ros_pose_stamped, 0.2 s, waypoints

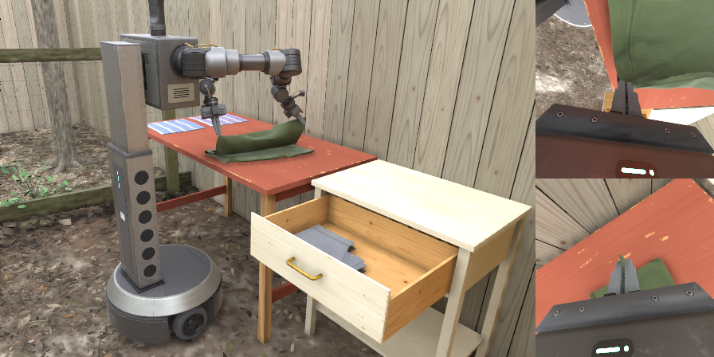R 700 -215 946, 67 -12 -73, -29 -95 -10, 4. L 271 -97 933, 0 -41 -91, 95 -28 12, 2. Base. Camera -753 -1649 1422, 61 71 -36, 76 -64 3
right_pose: {position: {x: 0.7000, y: -0.2151, z: 0.9464}, orientation: {x: 0.918, y: -0.154, z: 0.365, w: 0.007}}
right_gripper: {position: 0.0035}
left_pose: {position: {x: 0.2714, y: -0.0965, z: 0.9326}, orientation: {x: 0.790, y: 0.576, z: -0.126, w: 0.170}}
left_gripper: {position: 0.0018}
base: {forward: 0.0000, left: 0.0000, turn_left: 0.000}

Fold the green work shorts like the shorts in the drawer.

right_pose: {position: {x: 0.7041, y: -0.2413, z: 0.9242}, orientation: {x: 0.922, y: -0.138, z: 0.359, w: -0.049}}
right_gripper: {position: 0.0000}
left_pose: {position: {x: 0.2700, y: -0.1253, z: 0.9152}, orientation: {x: 0.772, y: 0.592, z: -0.142, w: 0.185}}
left_gripper: {position: 0.0000}
